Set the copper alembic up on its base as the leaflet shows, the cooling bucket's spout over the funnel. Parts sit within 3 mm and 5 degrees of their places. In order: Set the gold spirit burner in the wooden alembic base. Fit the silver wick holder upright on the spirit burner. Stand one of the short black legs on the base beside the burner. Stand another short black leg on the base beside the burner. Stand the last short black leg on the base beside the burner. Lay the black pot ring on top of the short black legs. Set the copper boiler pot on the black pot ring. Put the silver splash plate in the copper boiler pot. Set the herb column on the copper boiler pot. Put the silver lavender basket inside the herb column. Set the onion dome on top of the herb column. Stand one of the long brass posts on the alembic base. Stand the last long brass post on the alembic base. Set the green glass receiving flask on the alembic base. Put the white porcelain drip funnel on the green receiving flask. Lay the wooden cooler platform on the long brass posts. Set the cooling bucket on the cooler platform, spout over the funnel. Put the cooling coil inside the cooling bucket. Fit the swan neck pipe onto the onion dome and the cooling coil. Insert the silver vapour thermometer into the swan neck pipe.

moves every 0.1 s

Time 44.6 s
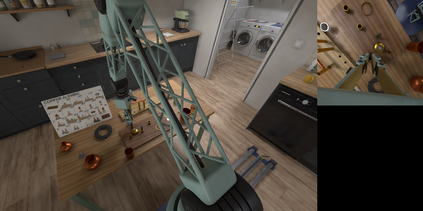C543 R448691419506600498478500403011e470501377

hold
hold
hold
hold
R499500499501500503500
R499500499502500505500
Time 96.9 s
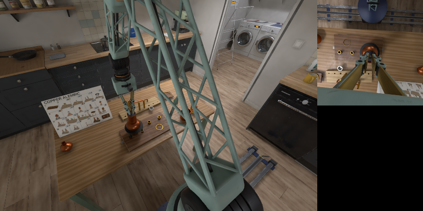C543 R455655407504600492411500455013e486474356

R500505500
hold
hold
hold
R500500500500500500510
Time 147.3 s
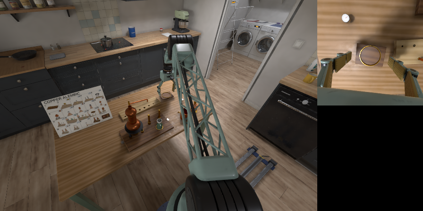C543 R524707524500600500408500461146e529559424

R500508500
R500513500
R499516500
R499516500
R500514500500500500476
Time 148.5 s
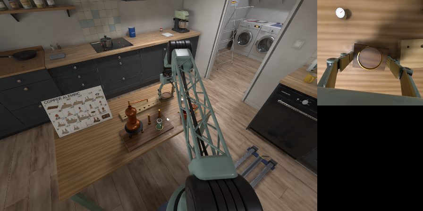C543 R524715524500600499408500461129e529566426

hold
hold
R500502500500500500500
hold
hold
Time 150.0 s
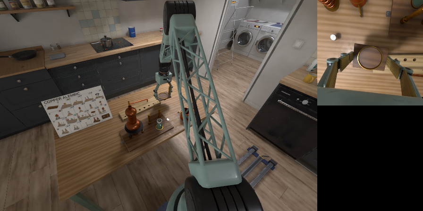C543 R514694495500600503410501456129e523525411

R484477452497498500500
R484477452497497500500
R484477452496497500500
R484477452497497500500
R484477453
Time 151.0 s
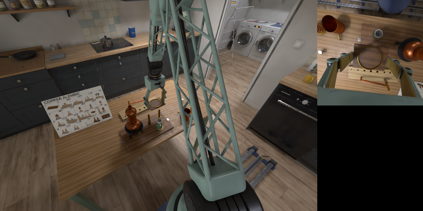C543 R496672443500600502415501448129e511487382

R490513473
R493522481498499500500
R497522491
R499514498
R500505500
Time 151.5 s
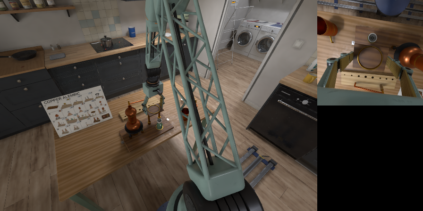C543 R493681436500600500415500447129e507491384

hold
hold
hold
hold
R500502500
R500505500
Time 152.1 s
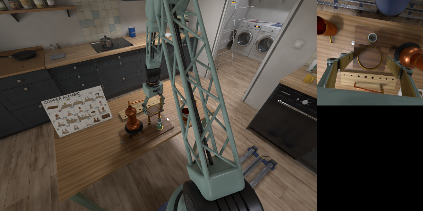C543 R493681436500600500415500447129e507491384

R500507500
R500508500
R500508501
R500508501
R501506500
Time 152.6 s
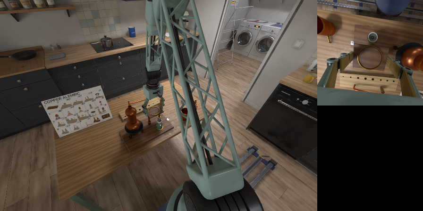C543 R493686436500600500415500447129e506494387

R500504499
hold
R500500500
hold
hold
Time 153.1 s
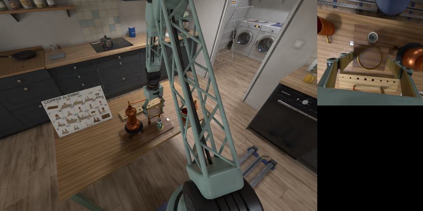C543 R493687436500600500415500447129e506495388

R500500500500500500510
R500500500500500500509
hold
hold
hold
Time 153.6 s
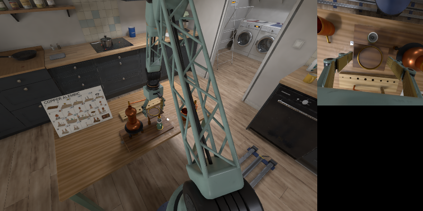C543 R493687436500600500415500447138e506495388

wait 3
R500494500
R500486500
R503475500
R507470501500502500462
R517473504499505500500
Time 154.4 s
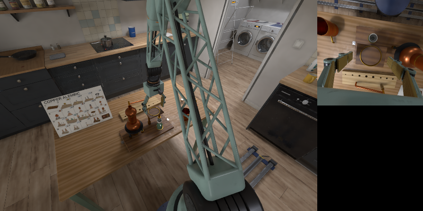C543 R495678436500600501415500448138e508488382

R528482506499507500500
R538496509499509500500
R545505509500512500500
R549510511500513500500
R551510510500513499500
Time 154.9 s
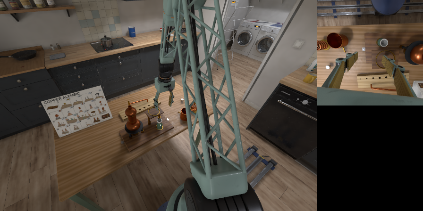C543 R515675440499600500406499465100e523487384

R550511510500512499500
R549513510500512498500
R549515509500513498500
R548516509501513498500
R547517510501512499500
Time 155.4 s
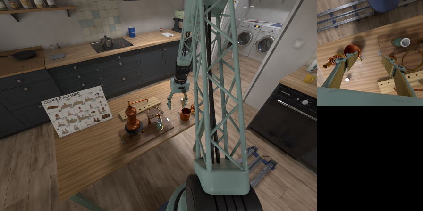C543 R539682444499600499401499485100e541493390

R545517509501511499500
R539515508500510498500
R531511507501508498500
R520507504501505498500
R512505502501503498500
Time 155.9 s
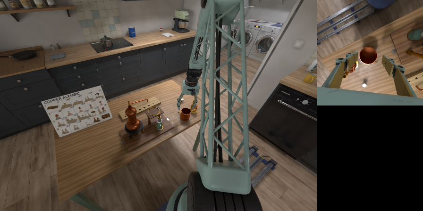C543 R560689448499600499400499504100e554500395

R505502502
hold
hold
hold
R500500500500500500500
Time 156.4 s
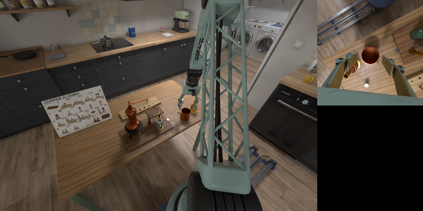C543 R562690449500600500400500505100e555501395

hold
hold
hold
R499504500
R499509501
R500515501
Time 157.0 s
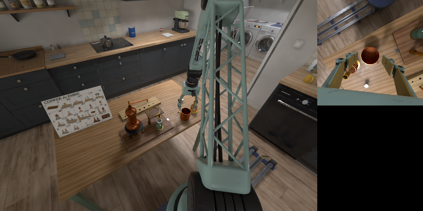C543 R562692449500600500400500505100e555502396

R500519500
R500519500
R500515500500500500474
R500509500
R500506500
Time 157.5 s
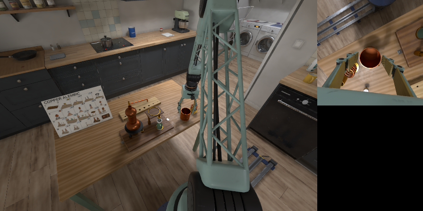C543 R562700449500600499400500505091e555508401

hold
hold
hold
hold
R499494499500499500500
R498486499500497500500
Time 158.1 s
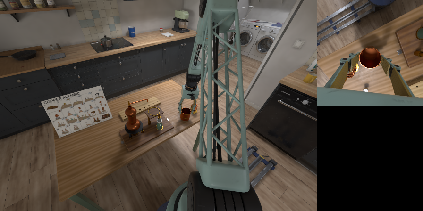C543 R562699449500600500400500504083e555508400

R493479498500492500500
R489477498500486500500
R486477498500483500500
R485476497500482500500
R484477496499481500500
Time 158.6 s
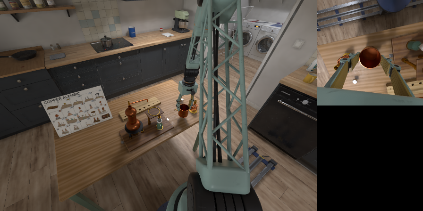C543 R555687448500600501403500476083e550498394

R484477496499481500500
R485478497499481500500
R485478497499481501500
R485478497500481501500
R485478497500481501500
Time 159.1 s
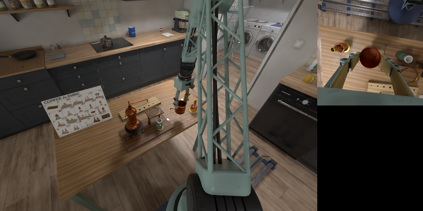C543 R548676446500600500416500446083e544490387

R485478496500481500500
R485478497499481500500
R484478497499482500500
R485480497499482501500
R485484496500481501500
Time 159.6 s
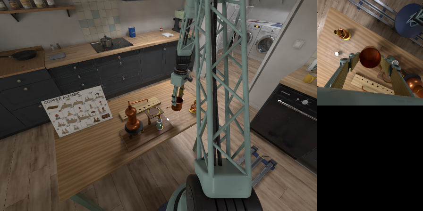C543 R539665445501600500440500420083e538482379

R485489497500481501500
R484492497500481500500
R485495497499481500500
R485496496500481500500
R485495497500482501500
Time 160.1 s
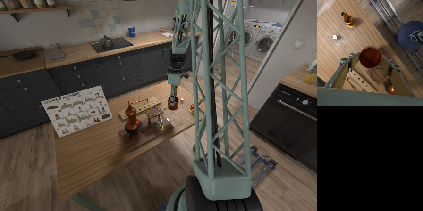C543 R530661443501600500476500403083e533479376

R485494497500482501500
R485495497500481501500
R484496497500481500500
R484495497500482500500
R485495497499482501500
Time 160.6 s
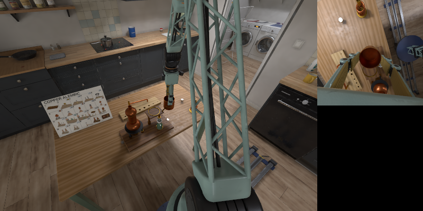C543 R522658441500600500511500401083e528477374

R485495496499481501500
R485495497500481501500
R485495496500481500500
R485495496500481500500
R484496496500481501500
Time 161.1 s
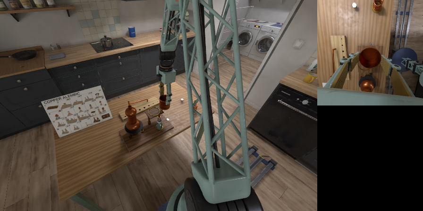C543 R514656439500600500546500411083e524475371

R485495497500482501500
R485495497500482501500
R484495496500481500500
R485495496500481500500
R485495497500481500500
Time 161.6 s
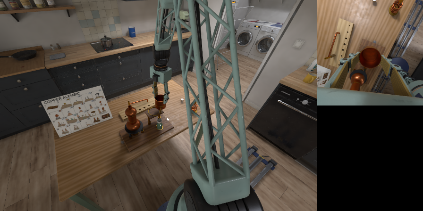C543 R506654438500600500572500431083e519474369

R485496497499481501500
R484499497499482501500
R485501497500482501500
R485505497500481500500
R485508497500482500500
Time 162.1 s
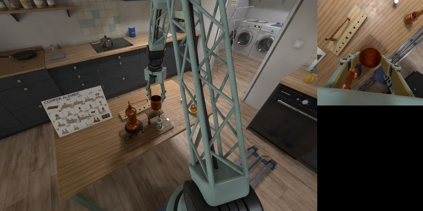C543 R498654436500600500592500460083e514474368

R487514498500485501500
R490517498500488501500
R495517498500493501500
R498513499
hold
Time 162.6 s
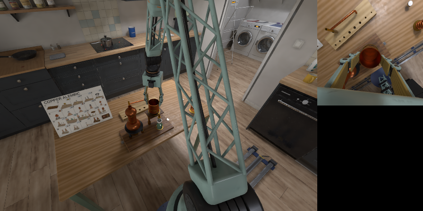C543 R493662435500600499597500478083e510479373

R501501500
hold
R500500500
hold
hold
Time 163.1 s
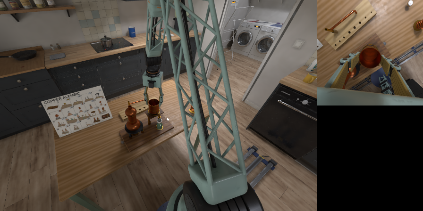C543 R494662435499600499597500478083e510479373

hold
R500502500501499499500
R500505499
R499507499
R500507500
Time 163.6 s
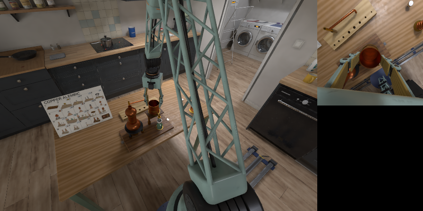C543 R493665435500600500598500478083e509480374

R500506500
R500504500
hold
hold
R500500501500500500510
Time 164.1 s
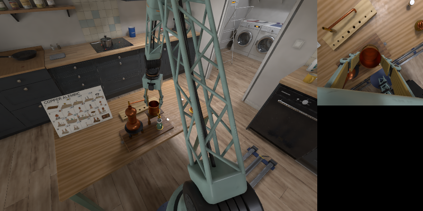C543 R493666435500600500598500478083e509481375

R500500500500500500509
hold
R500500500
hold
hold
hold
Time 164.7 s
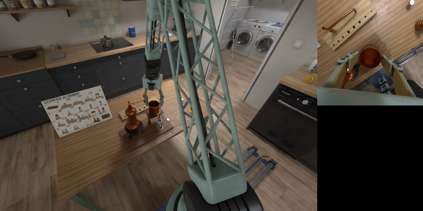C543 R493666435500600500598500478092e509481375

R500492500
R500483500
R502471500
R505465502499500500460
R515468506499502500460
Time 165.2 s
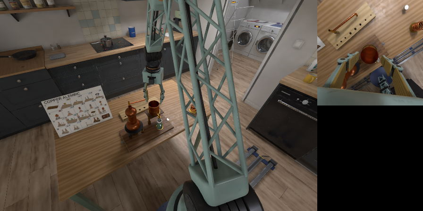C543 R494655436500600501598500478092e511475368

R526478510499505500460
R536495515499506500500
R543508518500507500460
R548517520500508500471
R550519520500509499500
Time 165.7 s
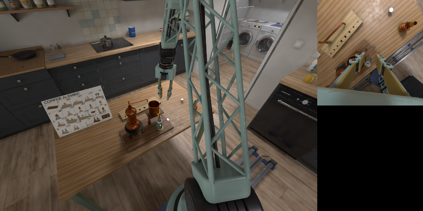C543 R517654444499600499594501466039e524476372

R551519520501508499500
R550519520501508499500
R551518520501509498500
R551519521501509498500
R550519520501508498500
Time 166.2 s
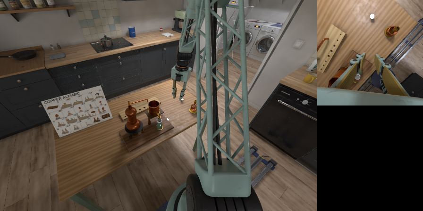C543 R544664455499600499587501451038e540485383

R551519520501508498500
R551519521502508498500
R551519521502509499500
R550518520501509499500
R548518520501508498500
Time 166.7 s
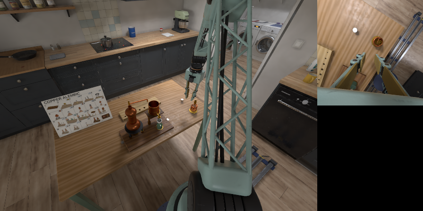C543 R571674465498600499579500438038e558497392

R543516518501507498500
R536513514502506498500
R525509510502504498500
R514506506
R506503503501501498500
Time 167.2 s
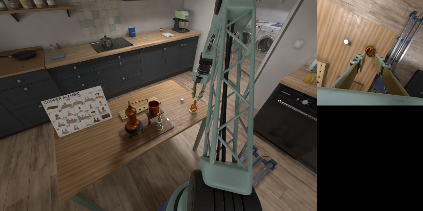C543 R585679471499600499574500432038e568505396

hold
hold
hold
hold
hold
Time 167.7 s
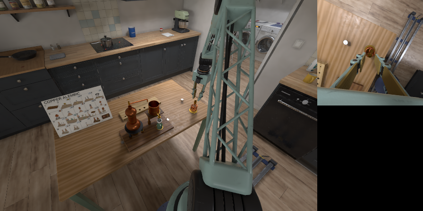C543 R586679471500600500573500432038e568505396

R499504500
R499509500
R499516501
R500520501
R500520500
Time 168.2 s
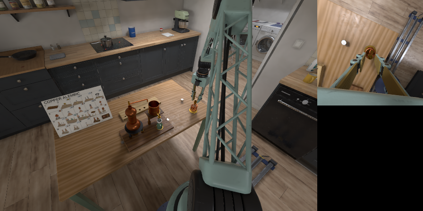C543 R585687471500600499573499432038e568509399

R500516499500500500474
R500511499
R500507500501500500500
R500502500
R500500500
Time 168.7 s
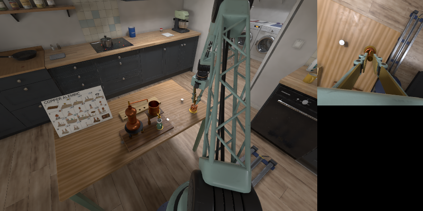C543 R585691471500600500573500432021e569513401

hold
hold
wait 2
R499492500
R497484499
R487475494
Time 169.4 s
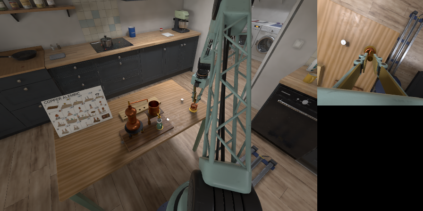C543 R584687471500600501573500432021e568510400

R475470490
R465466486
R461465484
R458467483
R458467483
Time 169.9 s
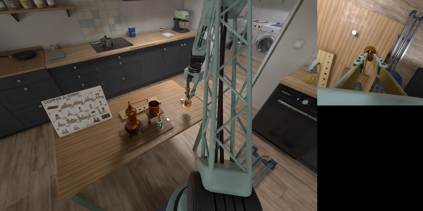C543 R567671464501600502573500432021e555494389

R458467483
R458467483
R458466483
R458466483
R458467483
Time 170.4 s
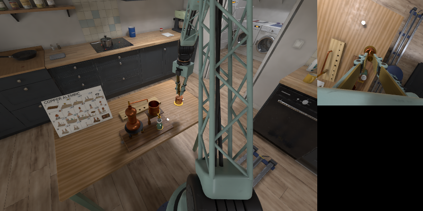C543 R544653455501600501573500432021e541479376

R457467483
R458467484
R458466484
R457467483
R456469482
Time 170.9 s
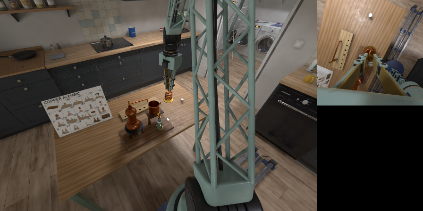C543 R519633445501600501573500432021e528467362

R456471482
R456475483
R459484484
R463496486
R471511490
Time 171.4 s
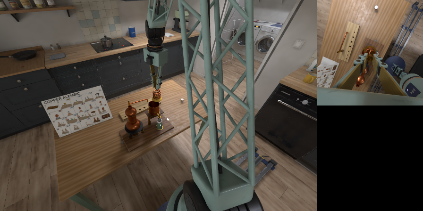C543 R498625437502600501573499432021e518461351

R480521493
R490522497
R497515499
R500507500
hold
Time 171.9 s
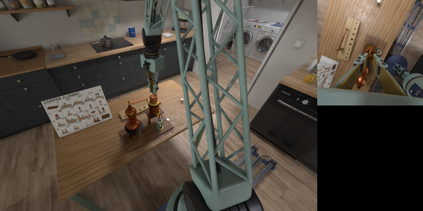C543 R494634435500600500573500432021e514465355

hold
hold
hold
R500503500
R500506500
R500509500
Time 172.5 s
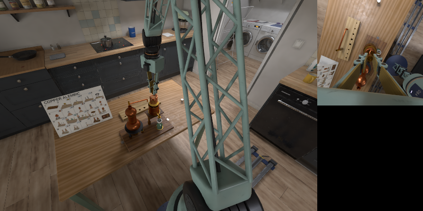C543 R494635435500600500573500432021e514465356

R500511500
R500516500
R500520500
R500522500
R500522500
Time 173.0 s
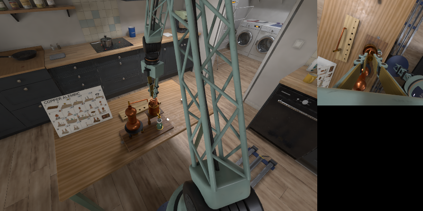C543 R494644435500600500573500432021e513469362

R500522500
R500521500
R500517500
R501514499
R500509500
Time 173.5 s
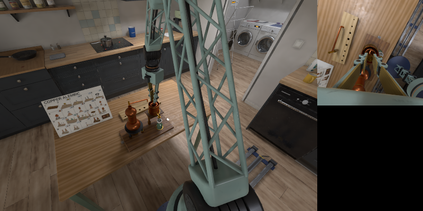C543 R494655435500600500573500432021e511475368

R500505500
hold
hold
R500500500
hold
R500500500500500500510
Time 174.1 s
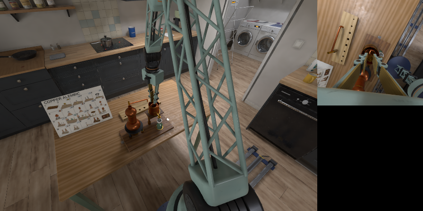C543 R494656435500600500573500432021e511475369

R500500500500500500509
hold
hold
hold
hold
R500493500
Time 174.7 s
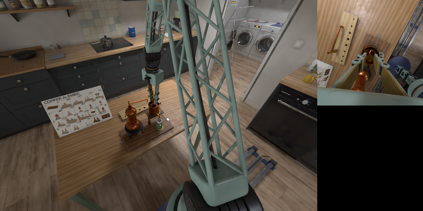C543 R494656435500600500573500432030e511475369

R500484500
R500472500
R498466502
R492467509499501500500
R485474517499502500496
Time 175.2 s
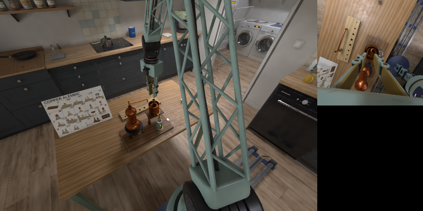C543 R491640438500600500573500431030e512469361

R479491524499503500500
R476507526500504500500
R475525528500504500500
R474536530501504501500
R474540530501504501500
